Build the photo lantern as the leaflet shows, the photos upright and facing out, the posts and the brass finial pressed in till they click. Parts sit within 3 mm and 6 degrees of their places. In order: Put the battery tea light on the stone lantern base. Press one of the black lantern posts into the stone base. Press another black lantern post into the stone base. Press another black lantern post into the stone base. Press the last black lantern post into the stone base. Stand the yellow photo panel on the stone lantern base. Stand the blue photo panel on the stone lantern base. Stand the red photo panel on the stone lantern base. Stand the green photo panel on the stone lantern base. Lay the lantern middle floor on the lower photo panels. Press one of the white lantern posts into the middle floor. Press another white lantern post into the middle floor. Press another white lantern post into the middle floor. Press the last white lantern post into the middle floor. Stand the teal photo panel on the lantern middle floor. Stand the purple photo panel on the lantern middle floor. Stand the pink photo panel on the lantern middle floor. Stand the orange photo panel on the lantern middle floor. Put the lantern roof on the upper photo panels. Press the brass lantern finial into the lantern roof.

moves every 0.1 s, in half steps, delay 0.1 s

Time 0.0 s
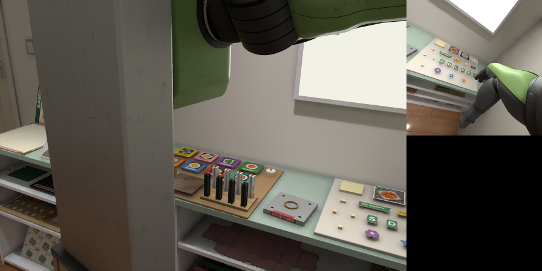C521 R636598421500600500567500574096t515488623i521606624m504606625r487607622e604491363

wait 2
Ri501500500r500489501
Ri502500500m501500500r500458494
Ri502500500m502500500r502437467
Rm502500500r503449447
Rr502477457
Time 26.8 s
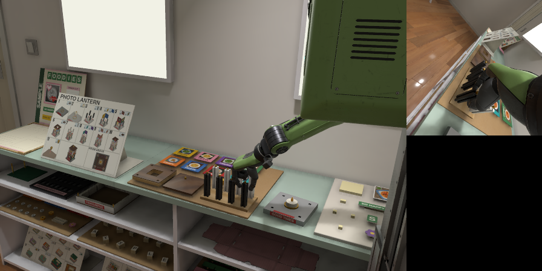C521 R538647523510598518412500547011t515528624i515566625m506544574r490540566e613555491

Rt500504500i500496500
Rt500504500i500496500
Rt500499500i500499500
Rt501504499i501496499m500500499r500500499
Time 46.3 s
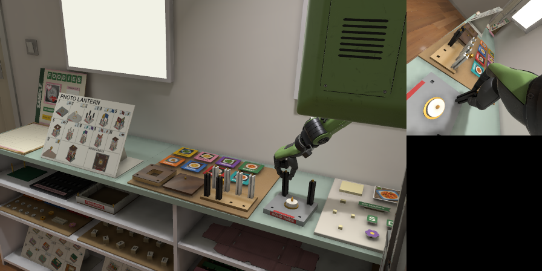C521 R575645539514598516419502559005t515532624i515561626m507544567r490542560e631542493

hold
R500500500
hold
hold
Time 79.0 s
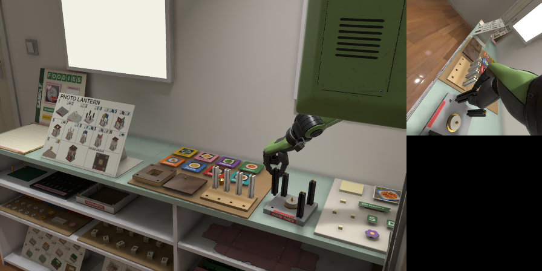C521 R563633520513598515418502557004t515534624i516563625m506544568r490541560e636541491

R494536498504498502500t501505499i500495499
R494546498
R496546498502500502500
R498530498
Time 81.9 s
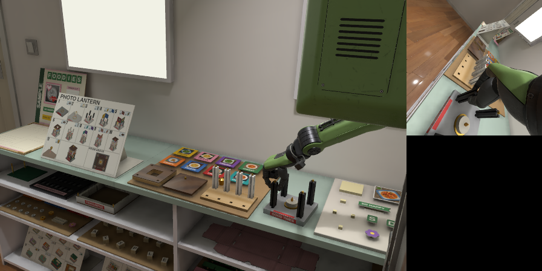C521 R563645520511598518416499554004t515534624i515563625m506543568r490541560e635555478

hold
R498498500500500500500
hold
hold
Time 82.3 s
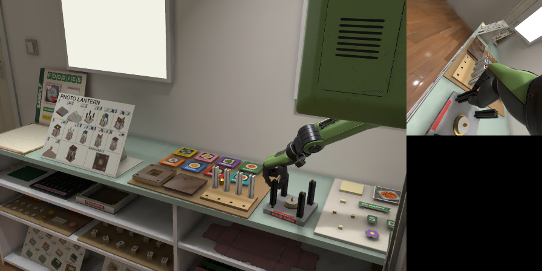C521 R562644520510598517416499554004t515534624i515563625m506543568r490541560e635554479

R500500500
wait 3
R500502500
R500504500
R500504500
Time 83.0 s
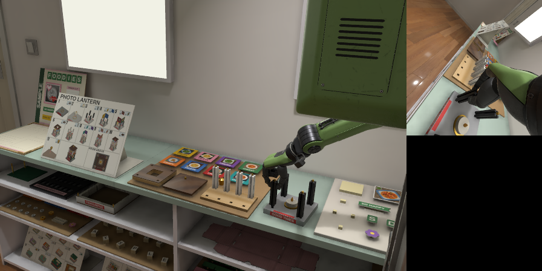C521 R562644520510598517416499554004t515534624i515563625m506543568r490541560e635555479

R500504498
R500504498
R500506500
R500506500
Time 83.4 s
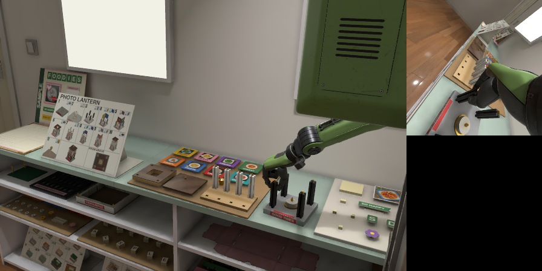C521 R563645520510598517416499554004t515534624i515563625m506543568r490541560e635555478

hold
hold
hold
R498504498500502500500
R498508498500502498500r500500501
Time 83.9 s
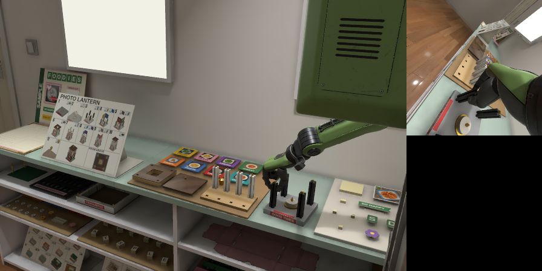C521 R563646520510598518416499554004t515534624i515563625m506543568r490541560e635557477

R500512498i501496499m500500501
R502514500t500503499
R506518500r500500501
R510518501m500500501
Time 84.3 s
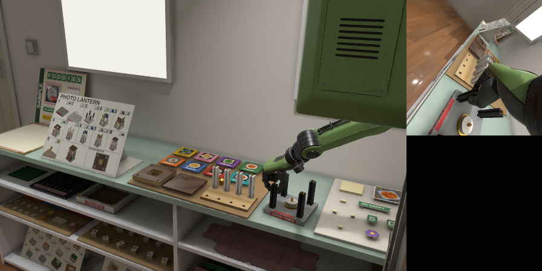C521 R563649520511598518417499555004t515534624i516563625m506543568r490541561e634559475

R514522499i500497499
R518526499
R516526499
R514522499t500504499m500499505
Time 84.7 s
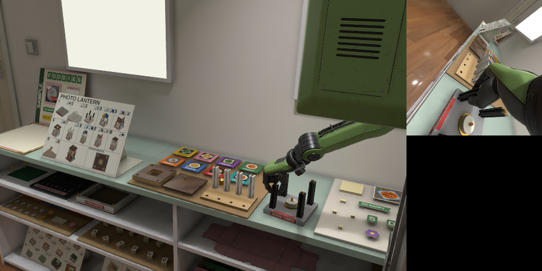C521 R563650520510598518416498554005t515534624i515563625m506545565r490541561e634559475

R506510500r500500501
R498496500
R494488502
R494486502
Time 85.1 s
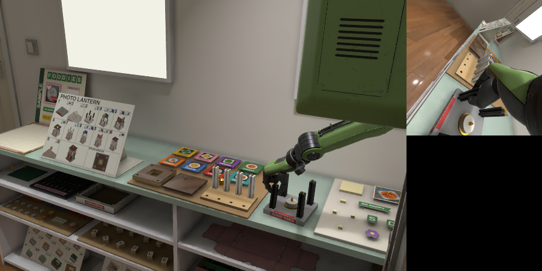C521 R563649519511598517417499555004t515535624i515564625m507544569r490541562e634559475

R496488500
hold
R498498500
hold
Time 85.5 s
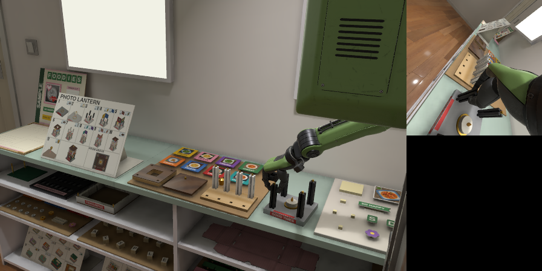C521 R563647520511598518417499555004t515535624i515564625m507543570r490541562e634558476

Rt500502500i500497500
Rt500501500i500499500
Rt500499500i500501500
Rt500498500i500502500
Rt500497500i500504500
Rt500496500i500504500
Rt500494500i500502500m500500502r500500501
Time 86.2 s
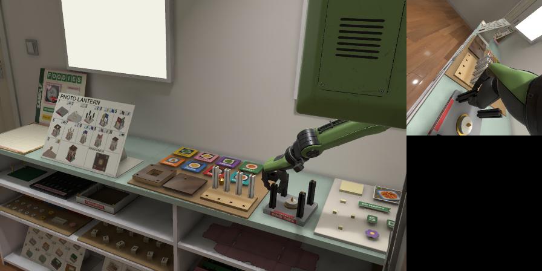C521 R562647520511598518417499555008t515532624i515567626m507544570r490541562e634558476

Rr500499503
Ri500499500m500500502
Rm500500502
R500496500t501499500m500500502r500500501
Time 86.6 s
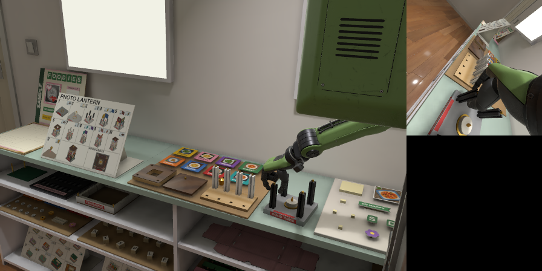C521 R562647520511598518417499555014t514527624i515569626m507543572r490540565e634558476

R500482500m500500502
R500468500
R500460500498500500500
R500464500
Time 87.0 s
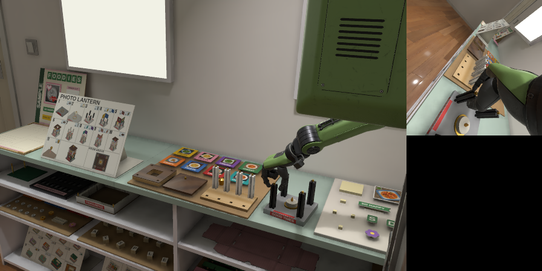C521 R562643520511598517417500555014t515526624i515568626m507543574r490540566e635554479

R500478500
hold
hold
R500500498
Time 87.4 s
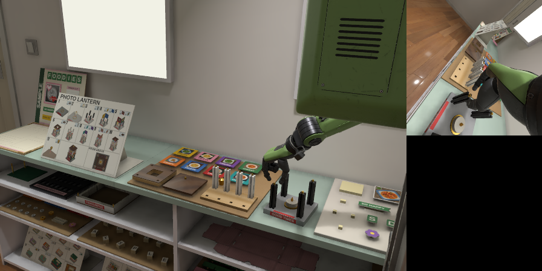C521 R562639520511598516417500555014t515526624i515568626m507543574r490540566e636549484

hold
Rt500496501i500505501m499500505
Rt499484502i501517502m499504521
Rt500471500i504528500m498525542
Rt500468498i505529498m499549545
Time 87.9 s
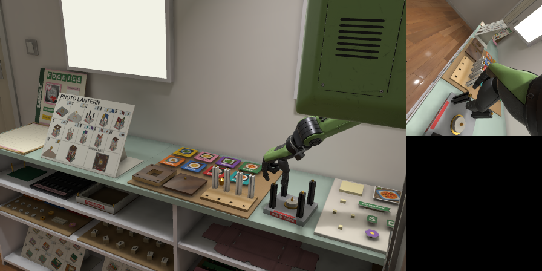C521 R562639520511598516417500555040t515511626i517585628m505548597r490540566e636549484

Rt500476497i506520497m499551528
Ri505510498m502539509
Rt500496499i503504499m502520500
hold
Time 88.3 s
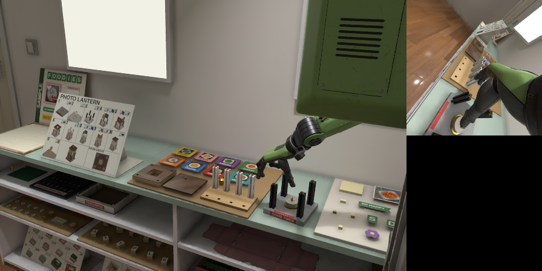C521 R562639520511598516417500555096t515488623i523605625m506603626r490540566e636549484

R502498502500498500500t500504501i501497501m501499499
R507494511500492500500t500503501i500498501m500498500
R514490523500484502500t500504501i500496501m500497500r500500498
R523486538498476504500t500501500i500499500r500500501
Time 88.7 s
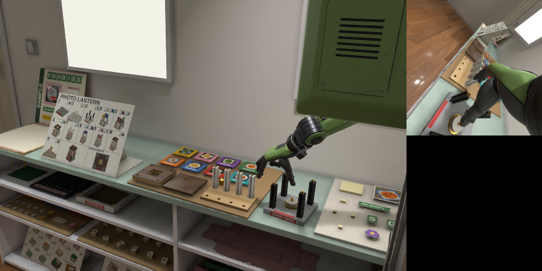C521 R564637522510598517413500550096t515491624i524602626m506603625r490540565e637544488

R532482549494470504500t500501500r500500501
R536482555490470503500i500502499
R538482557486474503500i500502499
R542480558486478503500
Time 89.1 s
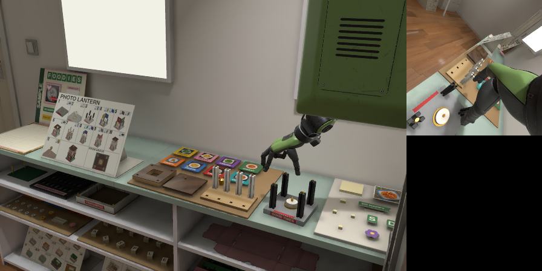C521 R570634532505599513406500533092t515492624i523597627m506602625r490540566e634531499

R546476558484484503500i500502499
R551472560484490503500i500502499
R557466565484496505500
R565460565483502507500
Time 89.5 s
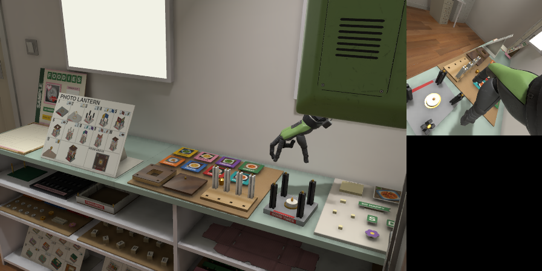C521 R581628546501600500403501522091t515492624i523594628m506602625r490540566e626521508

R567454562485506507500
R556458549490506505500
R539468533494506504500
R521484516
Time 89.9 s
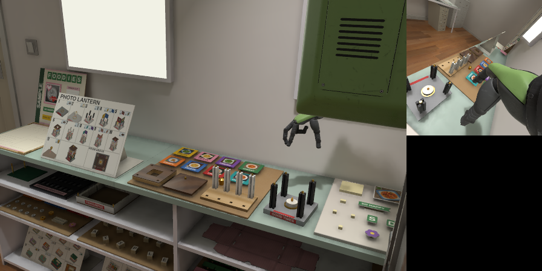C521 R593620557497600491404499526091t515492624i523594628m506602625r490540566e625520509

R508496505498502500500
hold
hold
hold
B504500500
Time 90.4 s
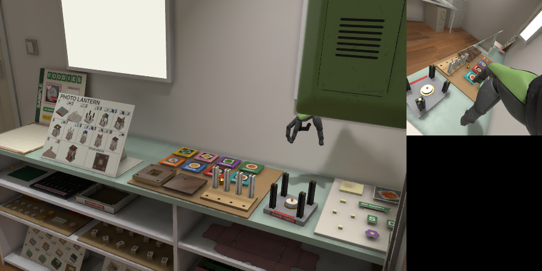C521 R594619557497599490404499527091t515492624i523594628m506602625r490540566e625520509

B510500499
B517500499
B524500500
B532500500
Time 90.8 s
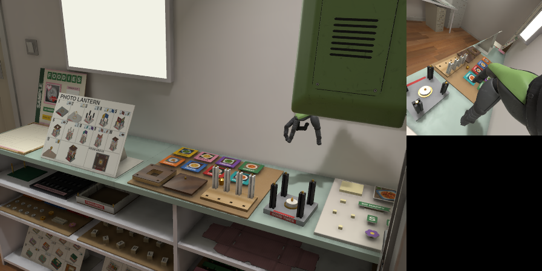C521 R590619559497599491404499527091t515492624i523594628m506602625r490540566e619520512

B538500500
B544500499
B550500499
B555500499
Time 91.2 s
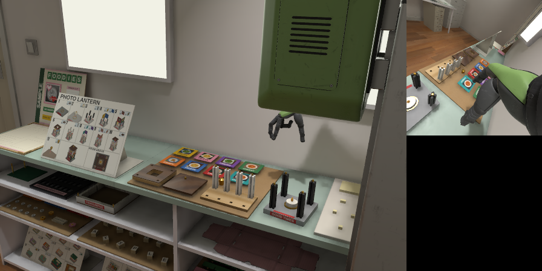C521 R575619567497599491404499528091t515492624i523594628m506602625r490540566e603520520

B560500499
B564500499
B567500499
B569500499
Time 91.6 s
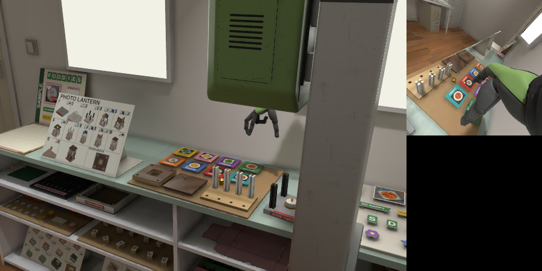C521 R552619579497599491404499528091t515492624i523594628m506602625r490540566e579520532

B572500499
R498500500500500500500 B574500499
R498500500 B574500499
B573500499
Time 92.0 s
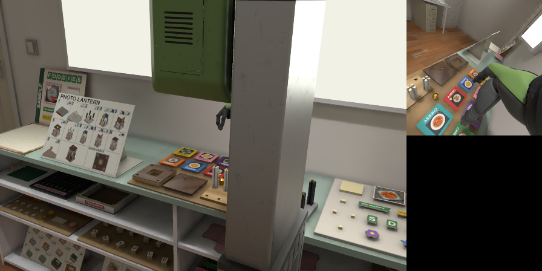C521 R525619593497599491404499528091t515492624i523594628m506602625r490540566e552520546

B572500499
B571500499
B569500499
B566500499
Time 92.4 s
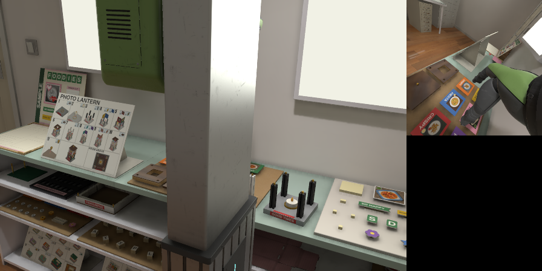C521 R498619607497599491404499528091t515492624i523594628m506602625r490540566e525520560

B562500500
B557500500
B552500499
B547500499
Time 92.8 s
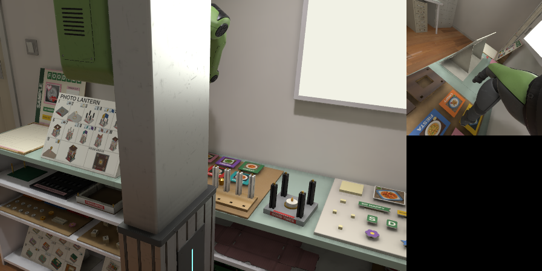C521 R475619619497599490404500528091t515492624i523594628m506602625r490540566e503520572

B542500499
B535500500
B528500500
B521500500
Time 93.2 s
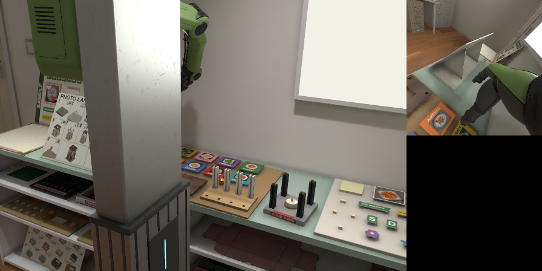C521 R460619627497599490404500529091t515492624i523594628m506602625r490540566e489520579

B514500500
B507500500
B502500493
B500500481
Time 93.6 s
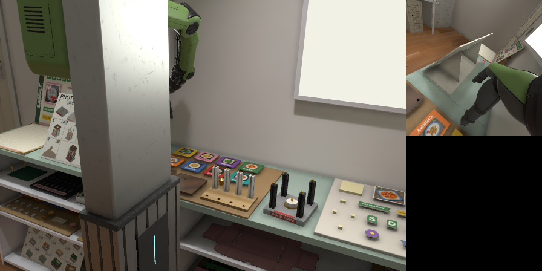C521 R456619629497599490404500529091t515492624i523594628m506602625r490540566e487520580

B499500470
R504500500 B500500472
R502500500
R496500500
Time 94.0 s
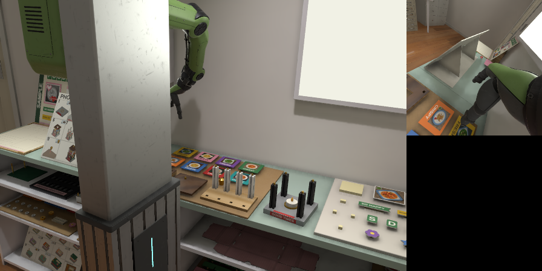C521 R469619627496600491407499536091t515492624i523594628m506602625r490540566e495520576

hold
hold
hold
hold
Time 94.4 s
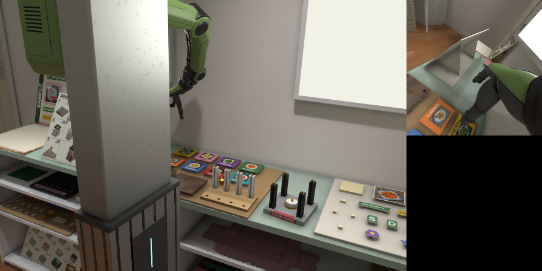C521 R467619627496600491407499536091t515492624i523594628m506602625r490540566e494520577

hold
hold
hold
R500508500e500508500
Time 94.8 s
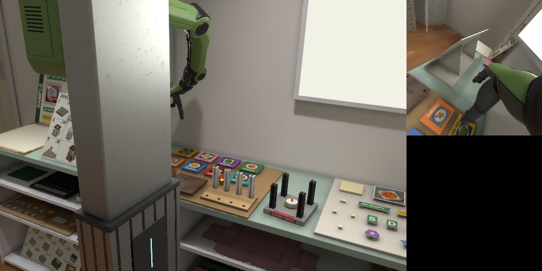C521 R467619627496599491407499535091t515492624i523594628m506602625r490540566e494520577

R500522500e500522500
R500538500e500538500
R500550500e502546498
R500558500e504550496
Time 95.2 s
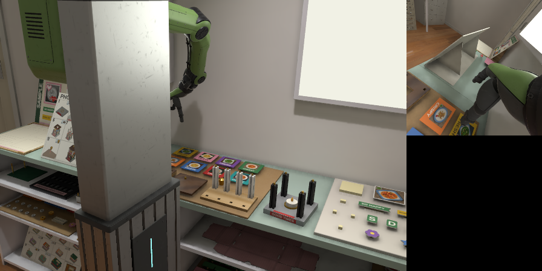C521 R467624627496599491407499535091t515492624i523594628m506602625r490540566e494524577

R500554502e502548496
R500550502e502546498
R498548502e500546500
R498548502e500544500
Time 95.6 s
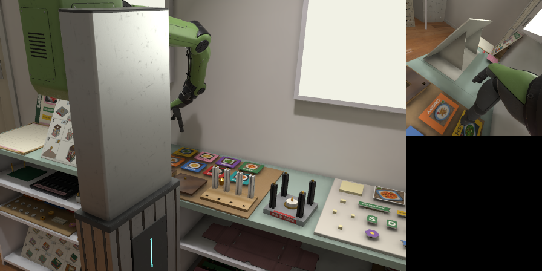C521 R468636627496600492407499536091t515492624i523594628m506602625r490540566e495537576

R500546504e500544500
R500548504e500546500
R500546502e500544500
R500534502e496540504
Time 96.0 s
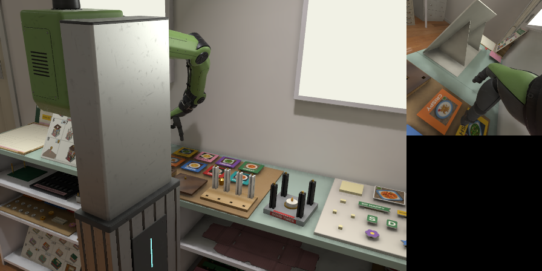C521 R467646627496600492407499536091t515492624i523594628m506602625r490540566e495547576

R500518502e498522504
hold
hold
hold
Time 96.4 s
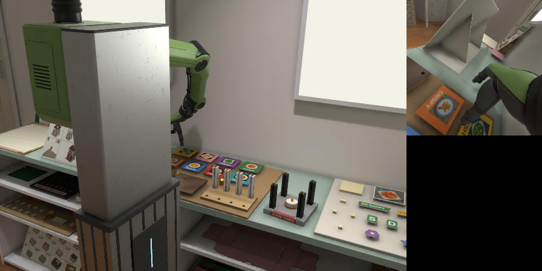C521 R467649627496599491406499535091t515492624i523594628m506602625r490540566e494550577

hold
R502502502
R516502514506506498500
R536502530512512494500
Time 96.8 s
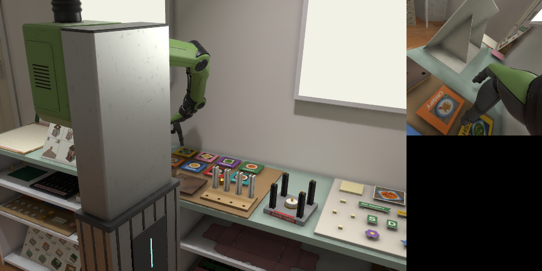C521 R468650628496600491407499536091t515492624i523594628m506602625r490540566e495551576

R558504546520518492500
R570506560526522490500
R572506560528522488500
R562504552526518486500
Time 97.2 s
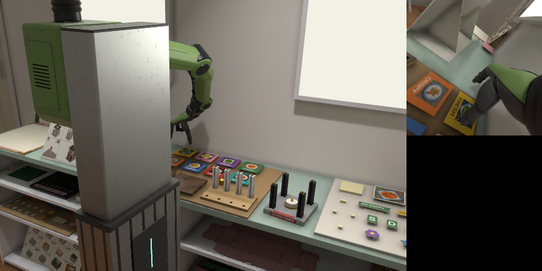C521 R481650639502600507413498549091t515492624i523594628m506602625r490540566e497555573

R540512534520512488500
R520518514516506490500
R506514504
hold
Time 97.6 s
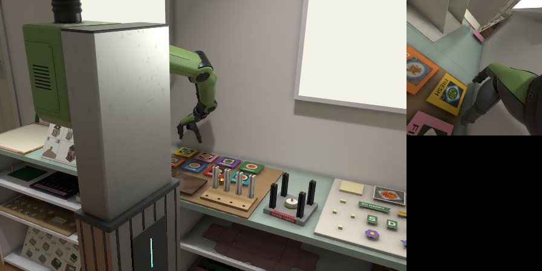C521 R489653645511597520416498555091t515492624i523594628m506602625r490540566e498559571

hold
R500500502
hold
hold
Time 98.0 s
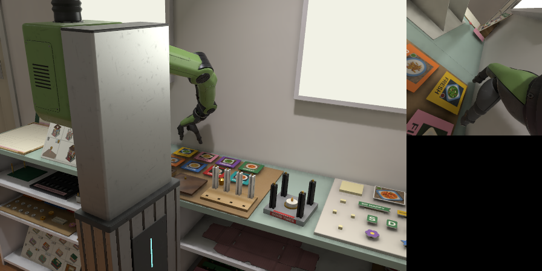C521 R489653645511597520416498555091t515492624i523594628m506602625r490540566e498559571

R496518500510500494500
R494538498518500490500
R496544496518500490500
R498538496516500492500
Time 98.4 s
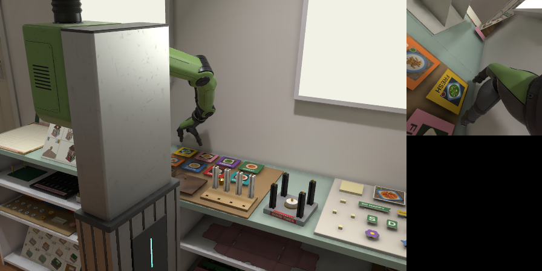C521 R488658646515595528416497554091t515492624i523594628m506602625r490540566e498565568

R498530498512500494500
R498522498510500496500
R500512498i501506499
R500504498
